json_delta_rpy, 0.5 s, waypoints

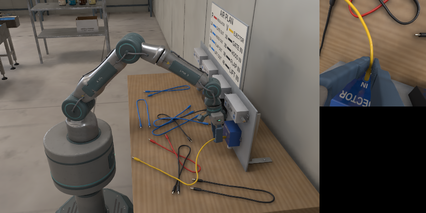R 677 -161 874, 15 -13 -98, -9 99 -14, 8. Base. Camera 415 -1222 1663, 0 87 -50, 100 -1 -1

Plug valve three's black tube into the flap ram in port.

{"arm": {"position": {"x": -15.7, "y": 2.4, "z": 25.7}, "rotation": {"roll": 0.0, "pitch": 0.3, "yaw": 0.3}, "grip": 0.22}, "base": {"forward": 0.5, "left": 0.1, "turn_left": 0.0}}
